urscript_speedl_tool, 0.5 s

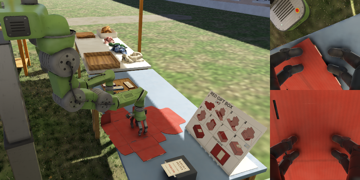R 49 830 1106, 0 100 1, -50 -1 87, 71, tips 18 -44 146, 18 43 147, -18 44 146, -18 -44 147. L -167 838 1353, -1 98 -20, 9 20 98, 45, tips 19 31 131, 18 -30 131, -18 -30 131, -18 33 131. Base. Camera 848, 1 45 90, 100 -3 0

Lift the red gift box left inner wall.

speedl(in_tool([0.000, 0.000, 0.000, 0.00, 0.00, 0.00]), a=5) # right
rq_move(115) # right
set_thumb([0.000, 0.000, 0.000]) # right
set_index([0.000, 0.003, -0.003]) # right
set_middle([0.000, 0.000, 0.000]) # right
set_ring([0.000, 0.000, 0.000]) # right
speedl(in_tool([-0.034, -0.069, -0.090, 0.01, 0.00, 0.00]), a=5) # left
rq_move(163) # left
set_thumb([-0.002, 0.000, 0.000]) # left
set_index([0.000, 0.000, 0.000]) # left
set_middle([0.000, 0.000, 0.000]) # left
set_ring([0.000, -0.008, -0.002]) # left
set_base([0.000, 0.000, 0.000])
